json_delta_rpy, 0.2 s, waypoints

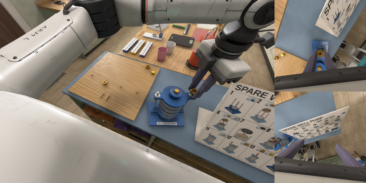R 361 -400 1201, 0 0 -100, -48 -88 0, 128. L 435 -81 1036, 0 0 -100, -83 -56 0, 27. Base. Head 23 54. Camera 137 28 1359, 54 23 -81, 39 -92 0

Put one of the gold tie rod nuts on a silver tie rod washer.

{"right": {"position": {"x": 0.1, "y": 0.0, "z": -0.1}}, "left": {"position": {"x": 0.0, "y": 0.0, "z": -5.0}, "grip": 0.13}, "head": {"pan": -0.1, "tilt": -0.1}}
